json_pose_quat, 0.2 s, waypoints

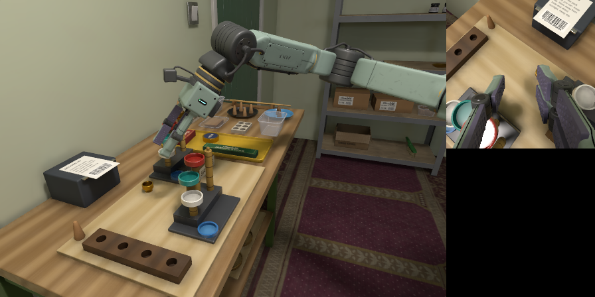R 769 381 146, 35 51 -79, 82 -57 0, 39. Camera 325 726 395, 58 -69 -43, -77 -63 -3
{"arm": {"position": [0.769, 0.381, 0.146], "rotation": [0.152, -0.839, -0.436, -0.288], "gripper": 0.039}}

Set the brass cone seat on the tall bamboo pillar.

{"arm": {"position": [0.810, 0.391, 0.107], "rotation": [0.141, -0.850, -0.413, -0.294]}}
